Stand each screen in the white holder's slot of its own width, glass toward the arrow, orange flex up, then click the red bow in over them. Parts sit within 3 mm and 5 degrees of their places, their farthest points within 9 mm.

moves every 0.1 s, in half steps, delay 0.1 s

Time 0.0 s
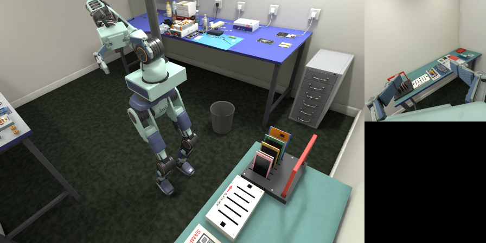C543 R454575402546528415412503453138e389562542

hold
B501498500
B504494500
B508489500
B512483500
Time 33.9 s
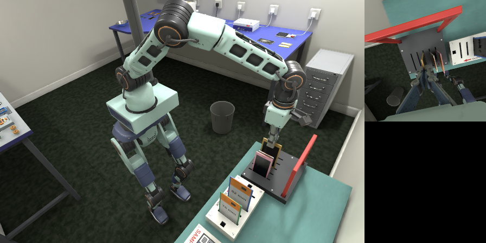C543 R572654378500600500433500426001e494547392

R500402500
R500392500
R497390496
R493396492502506501500
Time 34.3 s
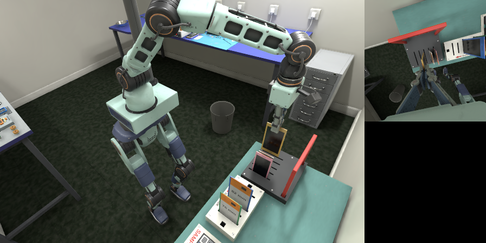C543 R572632378500600500433500426001e490541396

R486424483502538501500
R482454479499574502500
R482480479499596502500
R484492480500602500500
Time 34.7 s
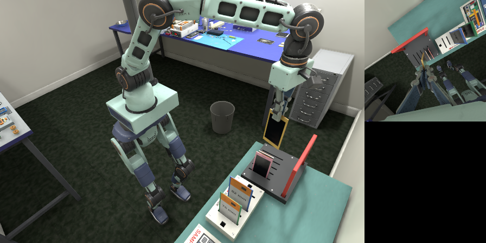C543 R569617374500600500407500464001e486536400

R485496481500604500500
R485496481499602502500
R485498482499602502500
R485500482500602500500
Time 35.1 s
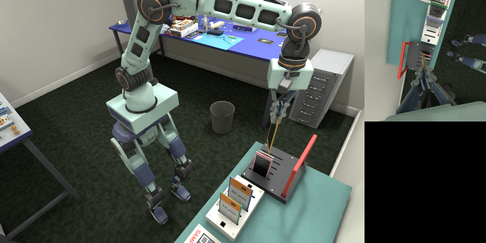C543 R566616370499600500405499531001e485534402

R485500481500604500500
R485500481500604500500
R485502482499604502500
R485502482499604502500
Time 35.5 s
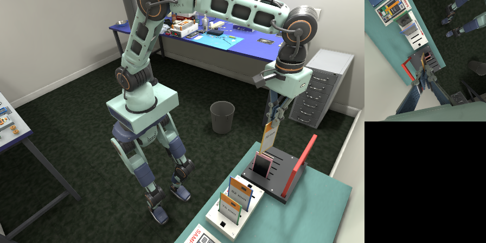C543 R562617366500600501463499593001e485533405

R485504482500604500500
R485506482500602500500
R484508480498602499500
R481516476498598499500
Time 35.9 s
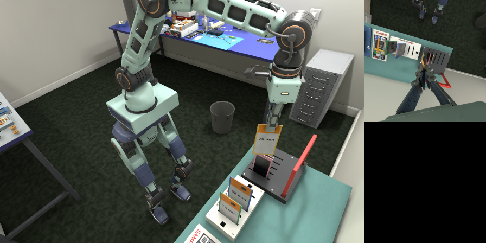C543 R559618362500600501529499596001e486532407

R469540465500568500500
R456564451500534500500
R452580446500514500500
R454582450
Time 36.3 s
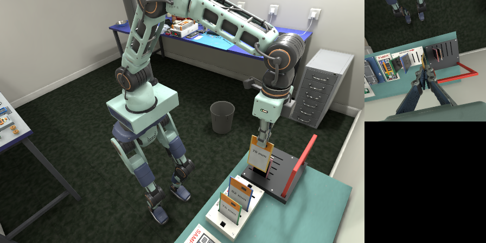C543 R550630352500600501567499574001e485533404

R466578463
R478572474
R489554487
R496536495
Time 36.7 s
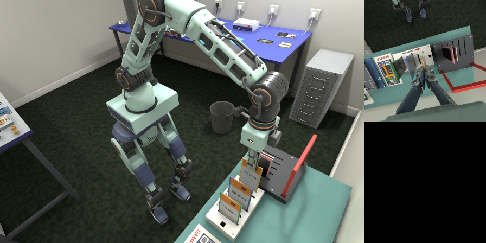C543 R545645346500600501567499574001e486536400

R498520499
R500510500
R500502500
hold
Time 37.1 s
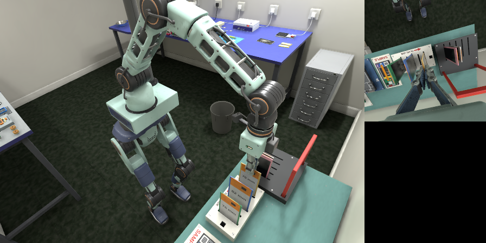C543 R545649346500600500567500574001e487538399

hold
R500502500
R499506502
R499510502e508504502
R499512502e508504502
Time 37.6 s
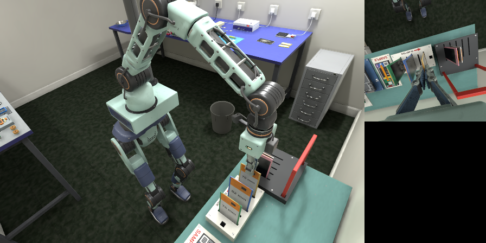C543 R545650346500600500567500574001e488538398

R499512502e505504498
R499510502e504504497
R500510500e504504497
R500510500
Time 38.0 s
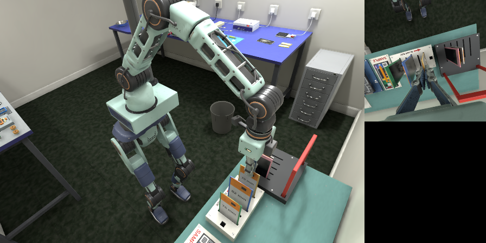C543 R544652347500600500567500574001e489538399

R500510500
R500512500
R500512500
R500512500
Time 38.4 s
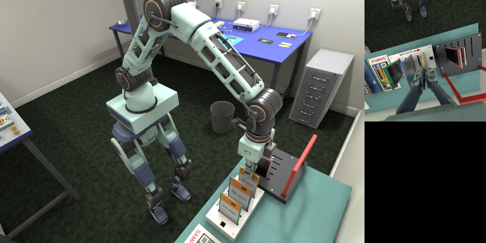C543 R544655346500600500567500574001e490540398

R500510500
R500510500
R500510500
R500510500
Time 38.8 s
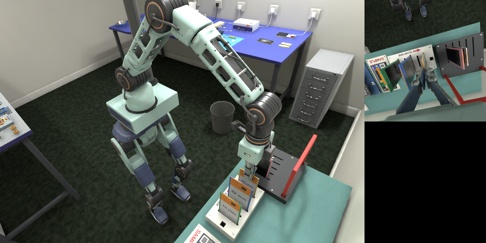C543 R544657346500600500567500574001e490540397

R500510500
R500510500
hold
hold
R500500500
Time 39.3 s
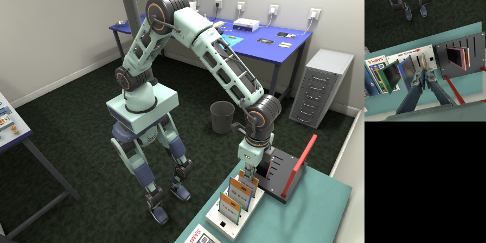C543 R545659346500600500567500574001e491541397

hold
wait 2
R500500500500500500510
R500500500500500500508
hold
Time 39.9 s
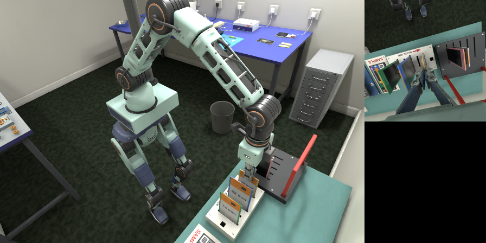C543 R544659346500600500567500574010e491541397

hold
hold
R500490500
R500476500500498500500
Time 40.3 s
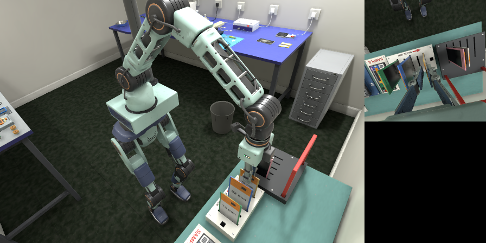C543 R544658346500600500567500574014e491541397

R503456504500482500500
R509442509500462500500
R513450514500436500500
R517474519502412501500
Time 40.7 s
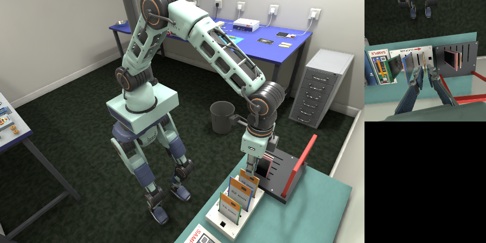C543 R546649348500600500551500586014e488538399

R518492521502400501500
R518496521500398500500
R518498521500400500500
R518500521500400500500
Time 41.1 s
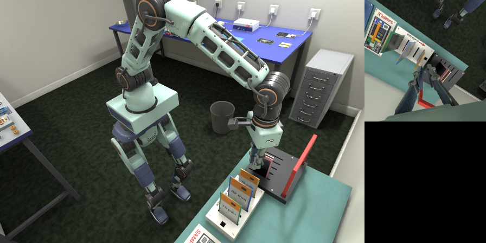C543 R550646353500600500470500596014e485537396

R518502521500400500500
R518502521500400500500
R518502521500400500500
R520504522503400499500
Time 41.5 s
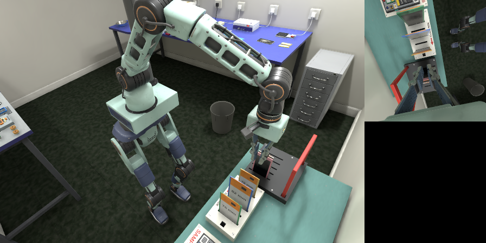C543 R554647357499600500413500550014e484538393

R518504521503400499500
R518506521500398500500
R516506520500400500500
R518508521501400498500
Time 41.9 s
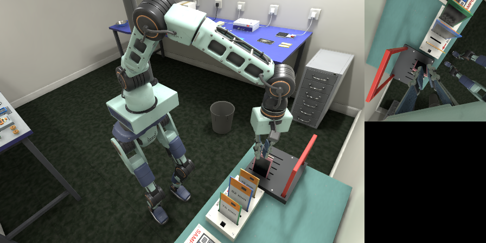C543 R557647362499600500401499485014e484540390

R518510521501410498500
R519512524500424500500
R518518521500450500500
R516520516500476500500
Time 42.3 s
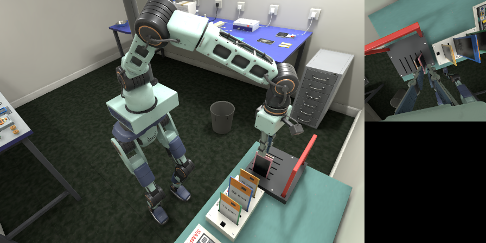C543 R562650367499600500430500428014e485544386

R509516509500490500500
R503508504
R500504500
R500502500
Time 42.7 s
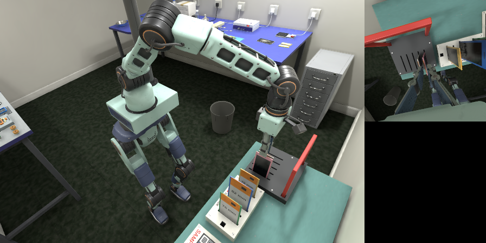C543 R563653368499600500434500425014e486546386

hold
hold
R498508499
R499516497
R499520497
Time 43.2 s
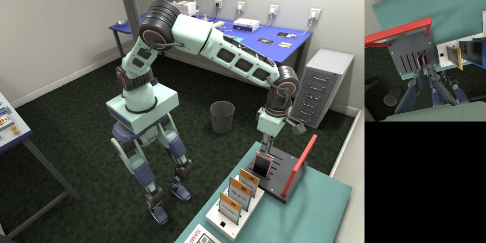C543 R563654368499600500433500425014e486546385

R498520499
R496518498
R496516495
R497514496
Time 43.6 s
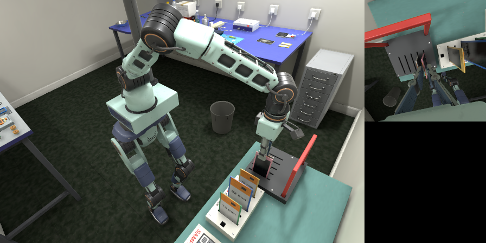C543 R562658367499600500433500425014e487547385

R498512499
R500512500
R500512500
hold
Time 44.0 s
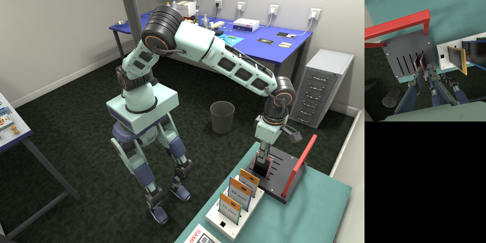C543 R562661367499600500433500425014e488548384

hold
hold
R500500500500500500486
hold
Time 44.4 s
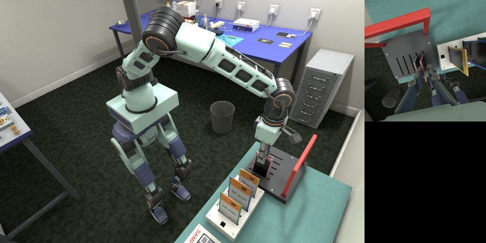C543 R562661367499600500433500426014e488549384

hold
hold
hold
hold
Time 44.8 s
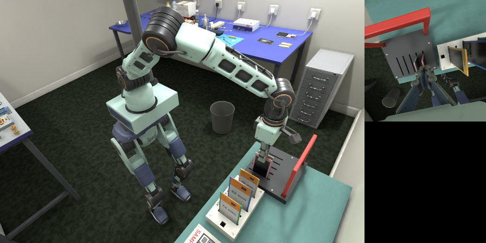C543 R562662367499600500433500426002e488549384

hold
hold
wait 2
R500486500
R501468498
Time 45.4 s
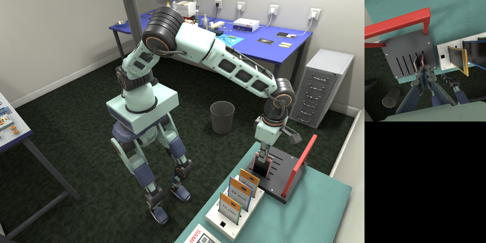C543 R562661367499600500433500425001e488548384

R499442497
R494422494
R485408482
R473402470
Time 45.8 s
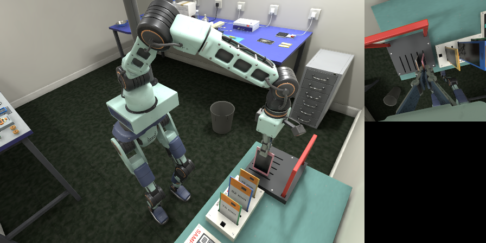C543 R562650366500600500433500426001e484544386

R466404461
R461408458500502500500
R459412455500506500500
R460420453502516501500
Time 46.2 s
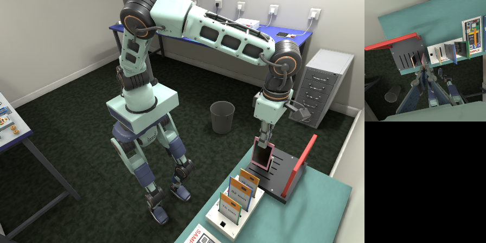C543 R555629359500600500433500426001e475537389

R466442459502550501500
R473466467499584502500
R480480478499598502500
R484484480499600502500
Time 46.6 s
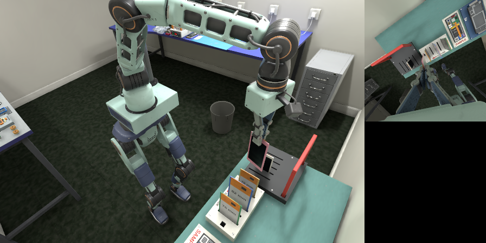C543 R546615349500600501407500463001e471533392

R481488476499602502500
R481492476499600502500
R480492478498600499500
R480492478498602499500
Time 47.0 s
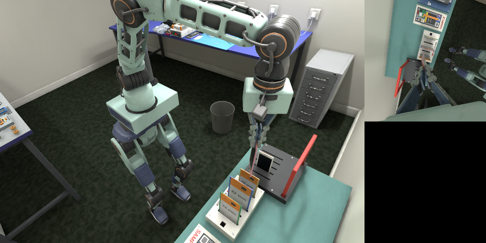C543 R543613344500600500407499537001e472531395

R478494477500602500500
R481496476500602500500
R480496478500602500500
R480496478500602500500
